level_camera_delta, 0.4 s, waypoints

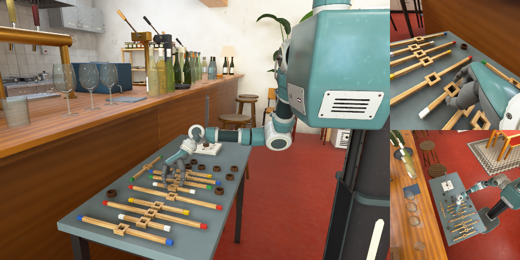R -81 462 843, 4 91 -42, -99 -3 -15, 27, tips 16 18 125, 15 75 125, 6 43 74, -10 40 66, -22 39 60. Base. Camera 1215, 0 28 96, 100 -1 0

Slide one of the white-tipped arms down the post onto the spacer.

R500508500500500500481t500511498i500490498m500500498r500500499l501500499 B500500500
